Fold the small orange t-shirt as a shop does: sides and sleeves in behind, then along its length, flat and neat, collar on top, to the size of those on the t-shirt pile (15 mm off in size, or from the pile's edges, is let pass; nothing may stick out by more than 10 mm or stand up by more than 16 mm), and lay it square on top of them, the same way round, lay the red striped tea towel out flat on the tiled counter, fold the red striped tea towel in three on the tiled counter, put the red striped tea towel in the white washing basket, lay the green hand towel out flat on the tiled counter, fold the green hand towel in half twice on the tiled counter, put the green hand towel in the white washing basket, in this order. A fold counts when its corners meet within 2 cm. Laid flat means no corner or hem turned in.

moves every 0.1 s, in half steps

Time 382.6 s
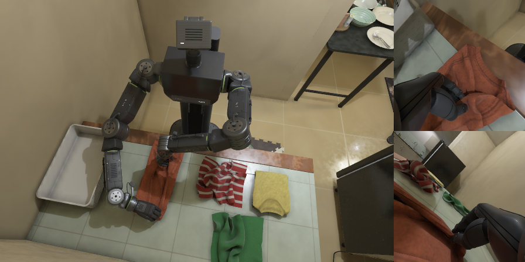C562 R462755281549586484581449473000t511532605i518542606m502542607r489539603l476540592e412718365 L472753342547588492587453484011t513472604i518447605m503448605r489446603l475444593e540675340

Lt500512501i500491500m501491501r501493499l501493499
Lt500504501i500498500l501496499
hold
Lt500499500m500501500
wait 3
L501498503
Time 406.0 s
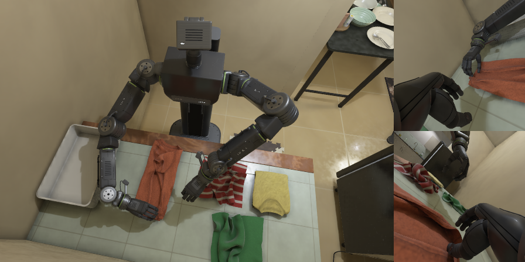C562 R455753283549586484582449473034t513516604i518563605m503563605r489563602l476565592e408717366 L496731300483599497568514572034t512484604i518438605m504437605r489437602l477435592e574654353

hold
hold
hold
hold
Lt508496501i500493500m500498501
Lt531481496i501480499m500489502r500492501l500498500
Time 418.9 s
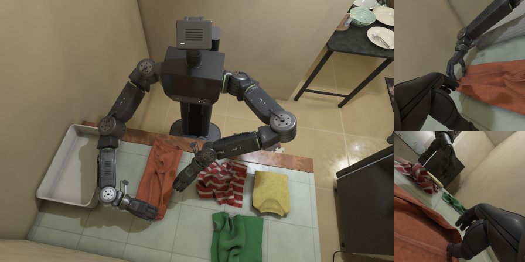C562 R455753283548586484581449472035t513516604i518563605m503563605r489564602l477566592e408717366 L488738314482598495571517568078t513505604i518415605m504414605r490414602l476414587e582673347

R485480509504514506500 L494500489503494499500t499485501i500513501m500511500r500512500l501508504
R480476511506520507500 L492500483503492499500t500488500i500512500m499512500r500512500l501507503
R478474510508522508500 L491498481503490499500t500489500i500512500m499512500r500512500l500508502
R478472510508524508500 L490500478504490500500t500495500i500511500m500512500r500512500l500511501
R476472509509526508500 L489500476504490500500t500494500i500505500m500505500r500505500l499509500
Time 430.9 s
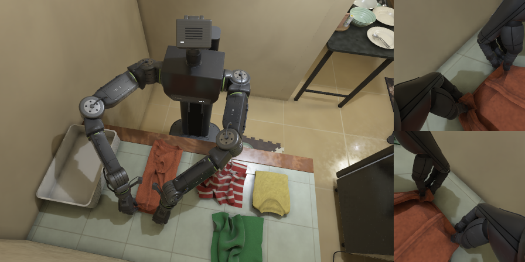C562 R435758287514599506506505400000t513533605i518544606m504543606r489538602l476540592e397686370 L462758279489599510542495591000t513469605i518457606m504458605r490461602l476460592e536693339

hold
R502496501 L503494503
R503486503 L503486503
R503476503 L503476503
R502466505497500501500t505538477i497477488m501488493 L502468505497500501500m500512493
R501460507t503531484i498481491m500491495 L503462508
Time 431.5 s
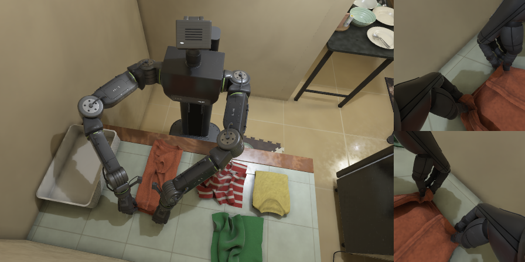C562 R435755287514599506507505400000t513533605i518544606m503543606r489538602l476540592e396684371 L462755279489599510541495591000t513469605i518457606m504458605r490461602l476460592e537691338

R502460510496500500500t502523490i498486494m501493496 L505460509495498502500
R503460512496500500500t502522491m502494497 L506460511
R504458515496500500500 L506458511497500503500
R506458518496500500500 L506458516497500503500
R507456520496500500500e491472516 L507456518495500502500
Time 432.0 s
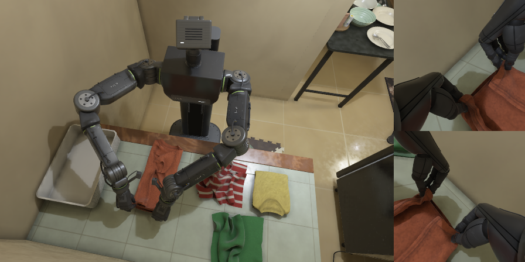C562 R436748288514599503506502400000t512533605i515545606m503543606r489538602l476540592e394680375 L463748280488599507541498591000t513469605i518457606m504458605r490461602l476460592e541685338

R508458523496500500500 L508458523e518464503
R507458525496500500500 L509458524495500502500
R506458527494500499500 L509460524
R508462527494500499500 L511462524495500502500
R507464529494500499500 L511464526495500502500
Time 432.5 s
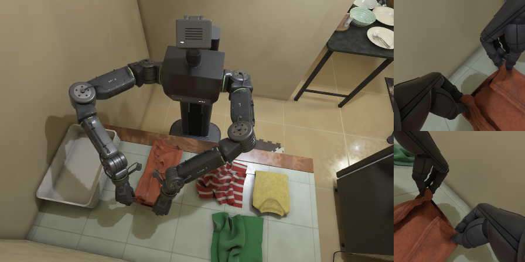C562 R437738293514599498506497400000t512533605i515545606m503543606r489538602l476540592e390675379 L464738285487599503541502591000t513469605i518457606m504458605r490461602l476460592e545677339

R509464530494500499500 L510466528494500504500
R509466530494500499500 L510468528494500504500
R511468531494500499500 L509468530495502502500
R509472530 L510472528495502502500
R509476530496500500500 L510474528495500502500
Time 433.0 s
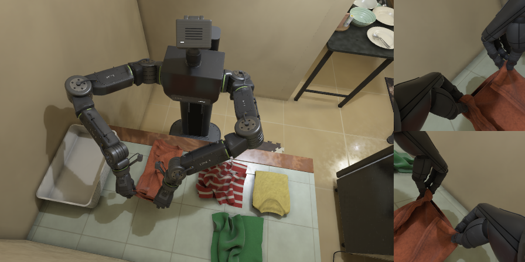C562 R438732299514599493506492400000t512533605i515545606m503543606r489538602l476540592e387672385 L466732290485599499541508591000t513469605i518457606m504458605r490461602l476460592e551672340

R508478527496500500500 L508478527497500503500e514478508
R509482525496500500500 L507480525497500503500
R506486518 L506486518
hold
hold
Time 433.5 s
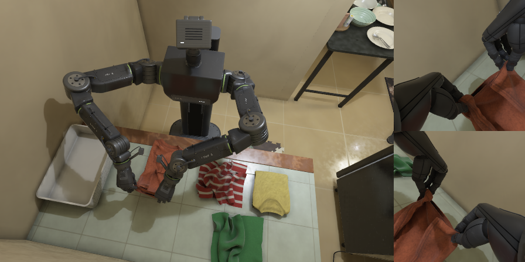C562 R439728303514599491506490401000t512533605i515545606m503543606r489538602l476540592e385672388 L467728294483598496541510591000t513469605i518457606m504458605r490461602l476460592e553668342

hold
hold
hold
hold
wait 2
B496500500
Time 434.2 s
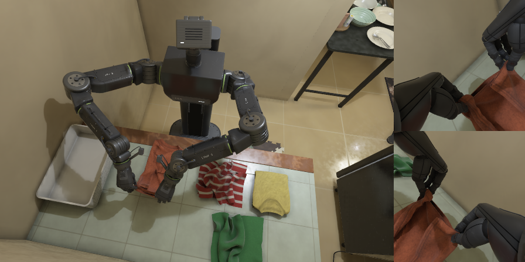C562 R439728303514599491506490401000t512533605i515545606m503543606r489538602l476540592e385672388 L467728294483598497541510591000t513469605i518457606m504458605r490461602l476460592e553668342

B485501500
B471502500
B459503500
R505492513 B449503501
B442504501
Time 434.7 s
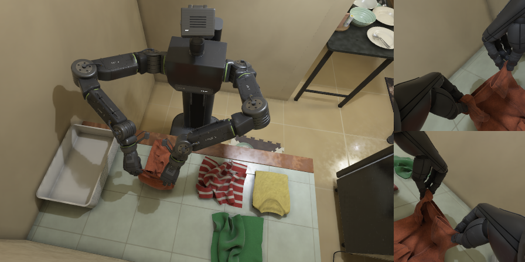C562 R444728324514599491506490401000t512533605i515545606m503543606r489538602l476540592e388671405 L471728314483598496541510591000t513469605i518457606m504458605r490461602l476460592e557667359

B441504500
B443504500
B449503500
B458503500
B471502500
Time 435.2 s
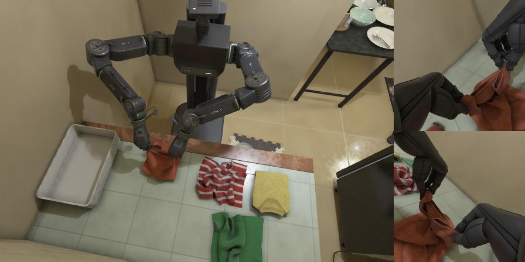C562 R449728351514599491506490401000t512533605i515545606m503543606r489538602l476540592e394672433 L477728341483598496541511591000t513469605i518457606m504458605r490461602l476460592e563668387

B485501500
hold
hold
hold
hold
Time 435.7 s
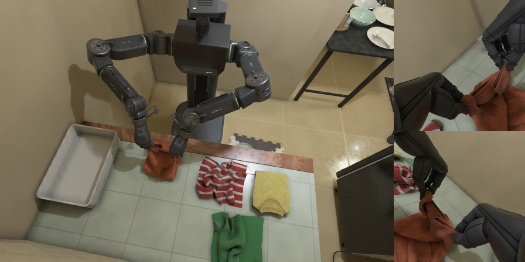C562 R450729351514599491506490401000t512533605i515545606m503543606r489538602l476540592e395672436 L477729342483598497541510591000t513469605i518457606m504458605r490461602l476460592e564668390

hold
hold
hold
hold
hold
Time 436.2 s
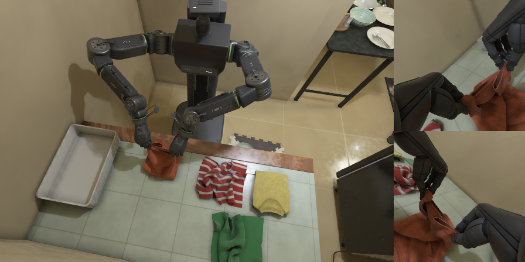C562 R450729352514599491506490401000t512533605i515545606m503543606r489538602l476540592e395672437 L477728343483598497541510591000t513469605i518457606m504458605r490461602l476460592e564668390

hold
R502504505496500500500 L503506503497500501500
R502514505494500499500 L503514503495500502500
R502524505492500499500 L502524505492500503500
R503528508489500500500 L504528506489500504500
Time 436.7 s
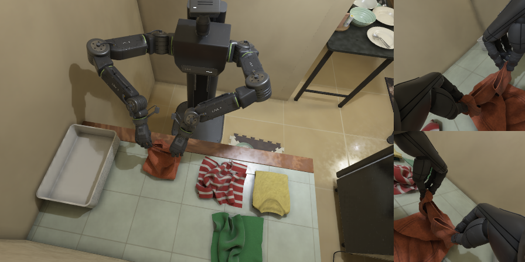C562 R450730352514598488506487401000t512533605i515545606m503543606r489538602l476540592e394673437 L477730343482598494541513590000t513469605i518457606m504458605r490461602l476460592e564669390

R502528510487500499500 L503530508489500506500
R504530511487500499500 L504532511489500506500
R506530511487500499500 L502530510487500505500e505524493
R505530513486500498500 L503532512487500505500e505526493
R504530515486500498500 L503530512486500507500e505528493
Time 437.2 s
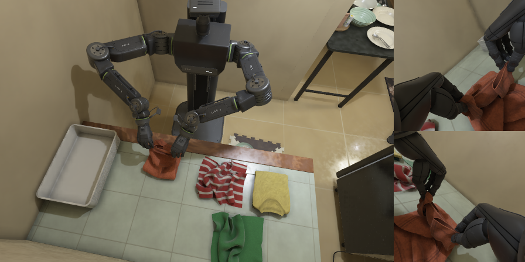C562 R450738354515596478506477403000t512533605i515545606m503543606r489538602l476540592e392679439 L477738344478596485540523589000t513468604i518456606m504458605r490461602l476460592e566674389

R504528517486500498500 L504530515486500507500
R505528519485500500500 L504528517486500507500
R507526520483500499500 L506526518486500507500
R506526522483500499500 L507526520486500507500
R505524524484500497500 L506524522486500507500
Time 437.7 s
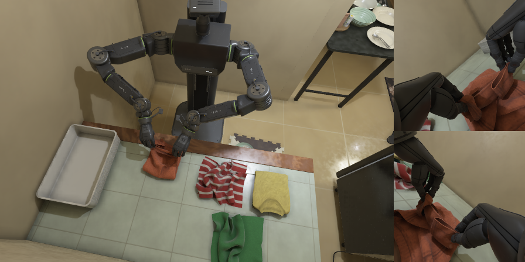C562 R451743357516593468506467406000t512533605i515545606m503543606r489538602l476540592e389688442 L478743347474594476539533586000t513468604i518456606m504458605r490461602l476460592e568681387

R504524526486500498500 L506522522486500507500
R506522527486500498500 L506522522487500505500
R506522527485500500500 L508522523487500505500
R508522527487500501500 L507522525487500505500
R508520527487500499500e494522513 L506520527489500506500e504528500
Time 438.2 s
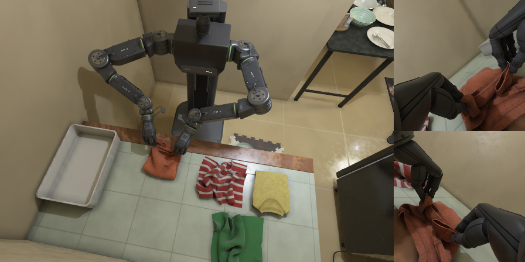C562 R452748362516589458506457410000t512533605i515545606m503543606r489538602l476540592e387695446 L479748351470590467537543582000t513468604i518456606m504458605r490461602l476460592e570689387

R508518527487500499500 L506518527489500506500e503524499
R506516527489500500500 L505516524491500505500
R507512525492498499500 L506514522491500505500
R506508518494498499500 L504510515
hold
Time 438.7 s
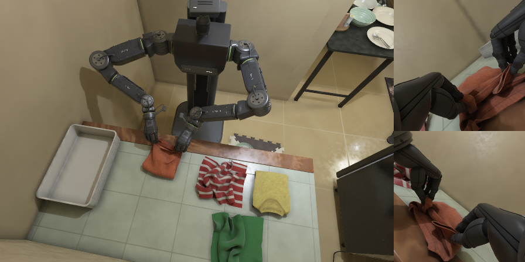C562 R453751367517586452506450413000t512533605i515545606m503543606r489538602l476540592e386699448 L479751355467586461536550579000t513468604i518456606m504458605r490461602l476460592e571693387

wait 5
R499498502
hold
hold
hold
hold
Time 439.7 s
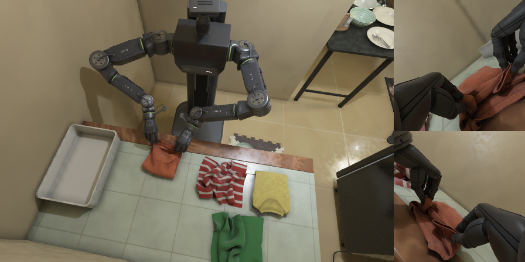C562 R453752367517586452506450414000t512533605i515545606m503543606r489538602l476540592e385699449 L479751355467586461535550579000t513468604i518456606m504458606r490461602l476460592e571694387

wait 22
R503500503498502499500 L503502503497500501500
R503504503496502500500 L504504506495500502500
R504506506494500499500 L504506506492500503500
R504506506491500501500 L504508506492500503500
R502508505491500501500 L504508506492500503500
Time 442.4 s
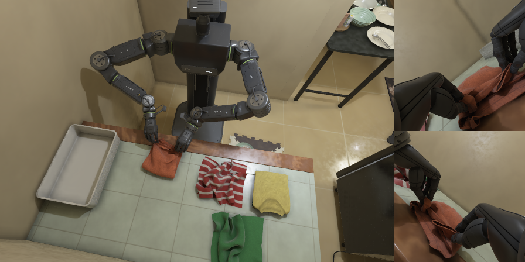C562 R453752367517584449505447415000t512533605i515545606m503543606r489538602l476540592e386701449 L480752356466584458535553577000t513468604i518456606m504458606r490461602l476460592e571696387

R502508505491500501500 L504508506492500503500
hold
hold
hold
hold
hold
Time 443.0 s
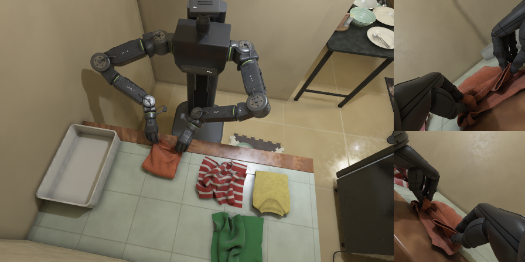C562 R453754367517582446505444417000t512533605i515545606m503543606r489538602l476540592e386703449 L480754356465582455534556576000t513468604i518456606m504458606r490461602l476460592e572698387

R502496505 L502496505t506462476
R503494508t502514494i502491497m501500498r500505501l499505501 L503494508t504471485i498517492m500505496r499495501l499495501
R504492511t501497499i502506500m500511500r499515502l498516501 L502492510t501495497i500498499m499491500r499488501l498487502
R504490511t500484500i502516500m500520501r500525502l499521500 L503492508t500514500i500483499m500481499r499479501l500478501
R503490508501500498500t500481500i501519499m500517500r501516500l501519499 L502490505t500519500i499481499r500481499
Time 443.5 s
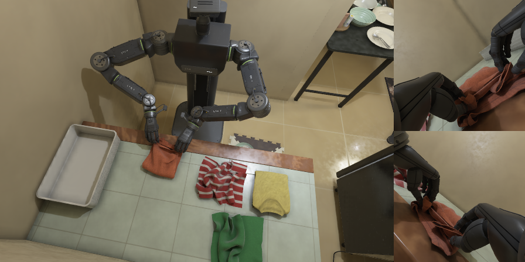C562 R453753369517582446505444417011t513529604i517551606m503553606r488553604l475554593e385702450 L480753358465582455534556576006t513469603i518451606m503449605r489449603l475447594e572697387

R503490503503500499500m500511499r501507498 L503490503503500499500t500519501i499483499m500486500r501488499l502488498
R502490501504500500500t500494499i500506499m500504499r501504498l502505499 L501490503t500509500i500493499m500494500r501494499
R502490501504500500500t500498500i500501500 L501490503505502498500t500502500i500499500l501497499
R502490501506500501500 L501490503505500498500
R501490503506500501500 L502490501505500498500r500499500l500499500
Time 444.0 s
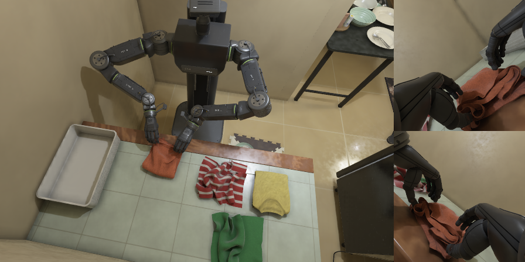C562 R453751369518584449505447415037t513514605i518564606m503564605r490563602l477565592e385701450 L480751358466584458535553577037t513485604i517436605m504436605r490436602l477435592e572695387

R502490501506500501500 L502490501505500498500e496482498
R502490501506500501500t500501500 L502490501505500498500
R502490501 L501490503505500498500
R502490501504500502500 L501492503505500498500
R502492501504500502500 L502492501
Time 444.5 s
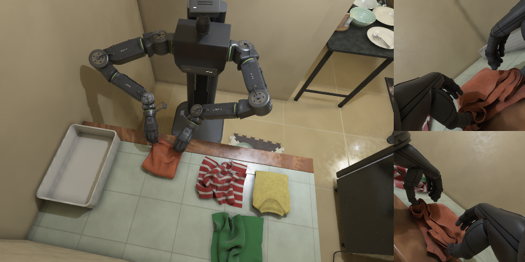C562 R453749369517586452505450413036t513515605i518564606m503564605r490564602l477565592e385699450 L480749358467586461536550579037t513485604i517436605m504436605r489436602l477435592e572692387

R504494502506500501500 L502494501505500498500
R504494502 L502494501
R501494503504500500500
R501496503
hold
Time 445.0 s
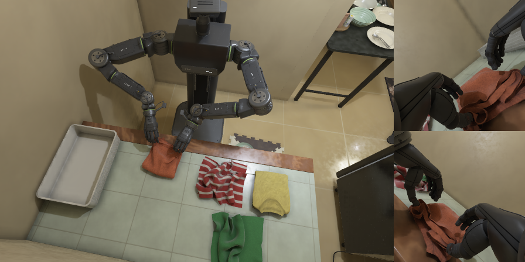C562 R453748369517587455505453412036t513515605i518564606m503564605r490564602l477565592e385698450 L480749358468587463536548580037t513485604i517436605m504436605r489436602l477435592e572691387

L502498501
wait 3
R502496505506500502500 L502494505505500498500
R503492508510500502500 L502490510511500494500
R504488511516500503500 L503488512517500492500
R504486511519500502500 L503486512518500493500
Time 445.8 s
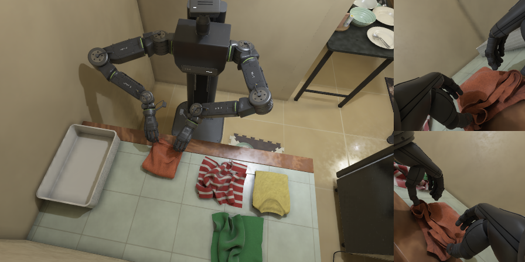C562 R454748370516590459506458410036t513515605i518564606m503564605r490564602l477565592e385696450 L480748359470590467537543582037t513485604i517436605m504436605r489436602l477435592e572689387

R503488508521502502500 L502488510519502491500
R503488503521502502500e508468482 L501488507519502491500e492462503
R504490500523504501500 L499490502522504490500
R503492497526504500500 L498492499523504488500
R502492494526506500500 L495492496524506489500
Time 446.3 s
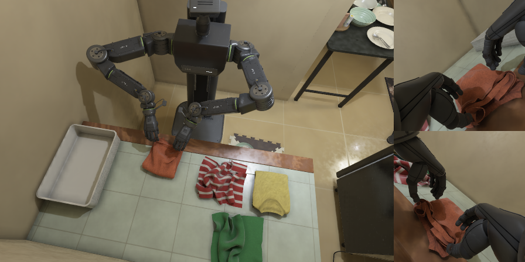C562 R454746371515595474504473404036t513515605i518564606m503564605r490564602l477565592e386690447 L480746360476595482542527587037t513485604i517436605m504436605r489436602l477435592e571681388

R501492494526506500500 L495494496524506489500
R501492494526506500500 L494492493523506488500
R501494492528506501500 L494494493523506486500
R501494492527506503500 L493494491523506488500
R502494490525506502500 L493494491523506488500
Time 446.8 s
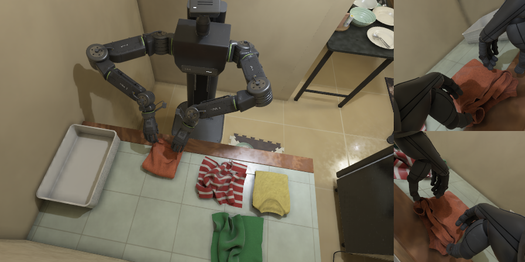C562 R454745370514599493500493400036t513515605i518564606m503564605r490564602l477565592e389684441 L479745359485599500547507588037t513485604i517436605m504436605r489436602l477434592e567675388

R500496489523506501500 L493494491522506490500
R500498489523506501500 L495498491522506490500
R500504489522506501500 L496504489520506489500e477502499
R500510489522506501500 L498510488519506491500e473506497
R501520487518506499500 L498520488517508492500e474516495
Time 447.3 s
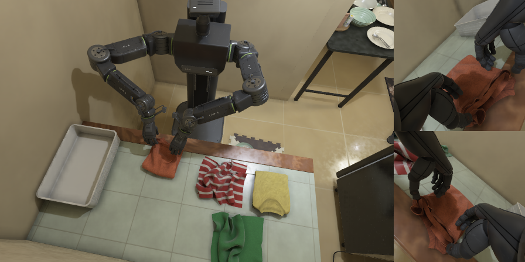C562 R453745368514599508496508400036t513515605i518564606m503564605r490564602l477565592e393681436 L478746357493599515550491586037t513485604i517436605m504436605r489436602l477435592e562674388

R501526487516506498500 L500526489514506493500e481526494
R501522492 L501522494509504495500
hold
hold
hold
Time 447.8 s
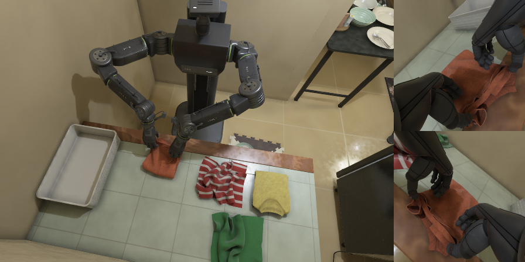C562 R453749366515598516493517402036t513515605i518564606m503564605r490564602l477565592e395682433 L478750355498597523553482583037t513485604i517436605m504436605r489436602l477434592e559677388

hold
hold
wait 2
L503498499
hold
hold
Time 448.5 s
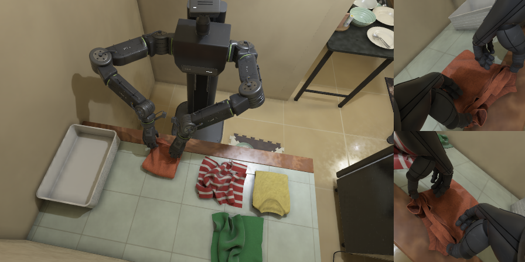C562 R453749366515598516493517402036t513515605i518564606m503564605r490564602l477565592e395682433 L478750355497597523553482583037t513485604i517436605m504436605r489436602l477435592e559677388

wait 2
R504500502 L501502503
R504504502 L501504503
R504508502502500501500 L501508503
R504510502 L501510503
R504510502 L501510503
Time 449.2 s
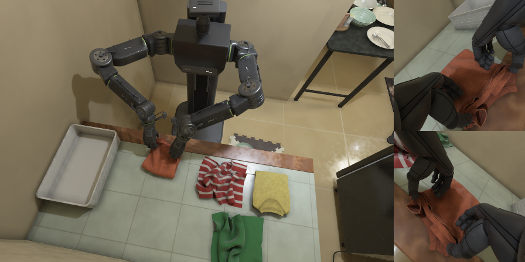C562 R453751366515598516493518402036t513515605i518564606m503564605r490564602l477565592e396682432 L477751355497597523553482583037t513485604i517436605m504436605r489436602l477435592e559678388

R504510502 L501510503
R504510502e505498493 L501510503
R504510502 L501512503
R504508502 L501512503
R504510502 L501512503
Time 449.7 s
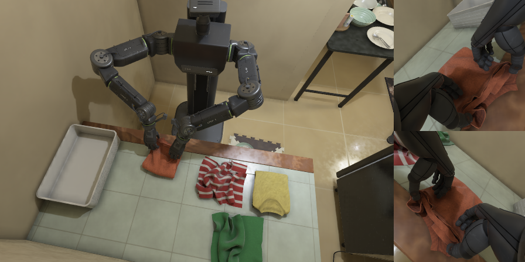C562 R454753366515598517493518402036t513515605i518564606m503564605r490564602l477565592e396682431 L477753355497597523553482583037t513485604i517436605m504436605r489436602l477435592e558680387

R504510502 L501510503498500499500
R502510501 L501510503
R502510501 L501510503m500500501
R504510502 L501510503
R502498501m501499501 L502498501m500500501
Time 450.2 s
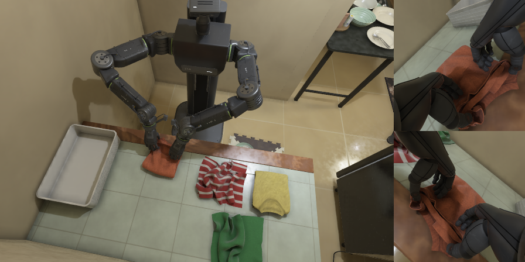C562 R454755366515598516493518402036t513515605i518564606m503564605r490564602l477565592e397683430 L477755355498598522553483583036t513485604i517436605m504437605r490436602l477435592e558680387

R501496503
L503498503
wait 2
Rm500501500
hold
Lm499499501
hold
R502502501
Rm499500500
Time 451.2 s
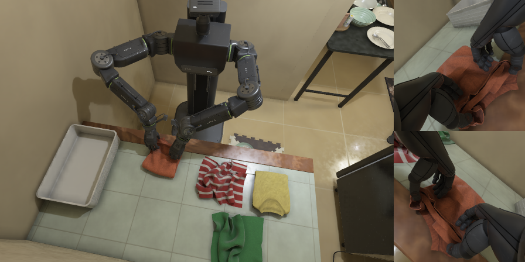C562 R454755366515598516493518402036t513515605i518564606m504564606r490564602l477565592e396683431 L477755355498598522553483583036t513485604i517436605m503437605r490436602l477434592e558680387

R504504502
R503504503 Lm500499500
R503504503m500501500
Lm501499500
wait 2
Lm500499501
R503502508i500499500 L503502508
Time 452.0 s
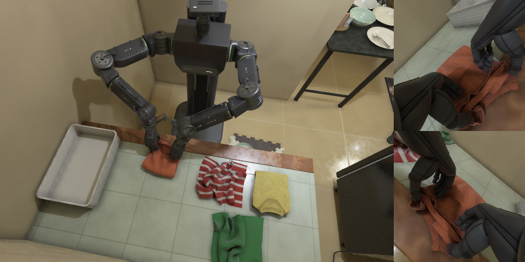C562 R454755366515598516493517402036t513515605i518564606m503564605r490564602l477565592e396684431 L477755355498598522553483583036t513485604i517436605m504436605r490436602l477434592e558680387

R503502512 L503500512500498500500
R504502515500498500500 L506500518
R506502518500496500500 L506498522502496501500
R505500519 L507498525502496501500
R504500521503496499500i499500499 L507498525
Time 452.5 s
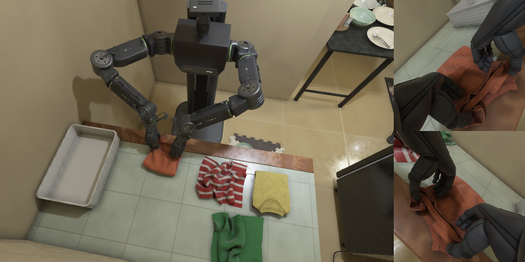C562 R455755368514598516494517402036t513515605i518563606m503564605r490564602l477565592e396684432 L478755358497598522551483584037t513485604i517436605m504436606r490436602l477435592e559679387

R506500522503496499500 L507498525500496500500
R506500522503494499500 L508498527500496500500
R505500524m500500501 L507498529500494500500
R505500524500494500500i501500500 L507498529
R504498526i501500501 L507498529502494501500m499500500
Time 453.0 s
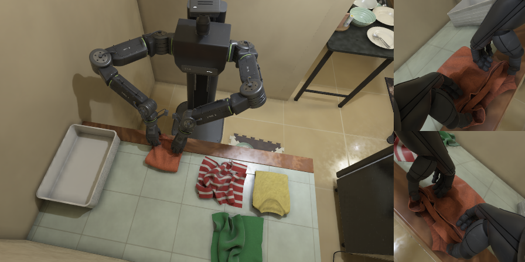C562 R455755372514598517497518402036t513515605i517563605m503564605r490564602l477565592e394684434 L479754363496598521549483586037t513485604i517436605m504436606r490436602l477435592e561677388

R506498527500494500500m501500501 L509498530
R506498527 L508498532502494501500m500501499
R507500525503494499500 L508496532500494500500
R507498525503494499500 L508496532500494500500
R507498525500494500500 L507496529501494498500
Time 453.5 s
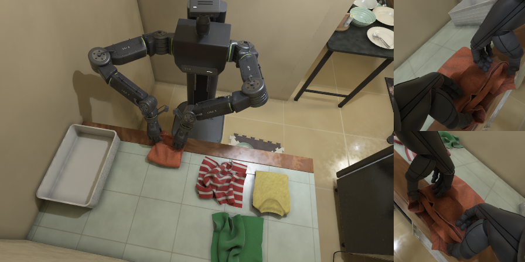C562 R456755377514597518501518402036t513515605i518563606m504564606r490564602l477565592e392684437 L480754370495598521545483588036t513485604i517436605m503436605r490436602l477435592e562676388

R505498524500494500500m499500500 L507498529
R505498524 L507498529500496500500
R505498524500496500500 L507498529500496500500m500500501
R505500524500496500500 L507496529502494501500
R505500524500494500500 L508496527
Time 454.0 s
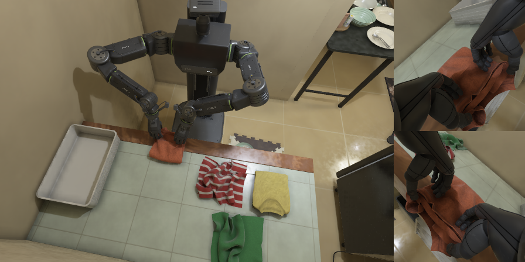C562 R457755382513598518504517402036t513515605i518564606m503564606r490564602l477565592e391685439 L481753375495598521542483589036t513485604i517436605m503436605r490436602l477435592e563675388

R506500522 L508498527500496500500
R507502520502494501500 L507500525500496500500
R505500519m500500499 L505498524500496500500
R506500518 L506498522500496500500
R504498515501496498500 L507498520
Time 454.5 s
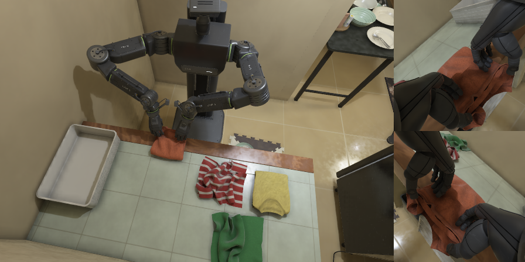C562 R457755386512598519508518402036t513515605i518563606m503564605r490564602l477565592e390685441 L482753380494598521539483591036t513485604i517436605m503436606r490436602l477435592e563674388

R504500511 L504500515500498500500m500501499
Lm500500499
R502500505500500500500 L503500503
hold
Rm500500501
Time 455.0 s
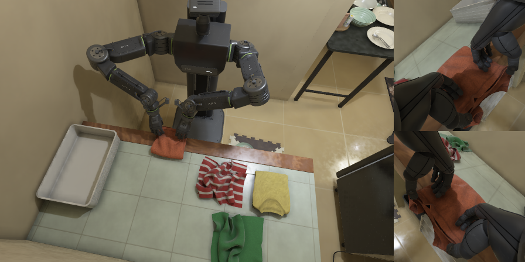C562 R458755387513597519509518402036t513515605i518563606m503564605r490564602l477565592e389685442 L483753382494598521538483591036t513485604i517436605m503436605r490436602l477434592e563674388

hold
R502498501 L502498501
R501498498 L501498498 B499500500
R502500494 L501498494 B497500500
R502500490 L501500492 B495500500
R501500487 L501500487 B493499500
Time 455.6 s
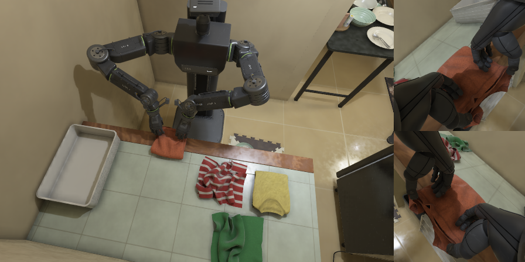C562 R458755387513597519509518402036t513515605i518563606m503564605r490564602l477565592e389685442 L483753382494597521538483591036t513485604i517436605m503436605r490436602l477435592e564674390

R501498483 L501500483 B492499500
R500500480 L500498480 B491499500
R499500476 L499498476 B490500500
R499500471 L501498472 B488499500
R500498470 L500498470 B487499500
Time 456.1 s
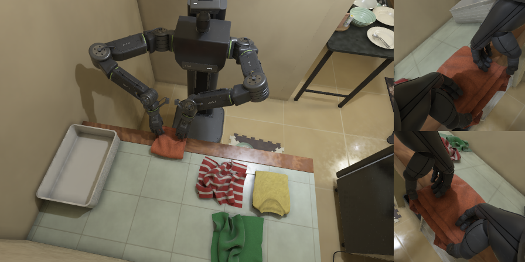C562 R458755388513597519509518402036t513515605i518563606m503564605r490564602l477565592e391685445 L483753382494597521538482591036t513485604i517436605m503436605r490436602l477435592e564675395

R500498470 L499498467 B486499500
R499500467 L498498464e498502499 B485499500
R499500462 L499500462e492504499 B485499500
R499500461 L499500461 B484499500
R498500460m501500500 L499500461 B484499500
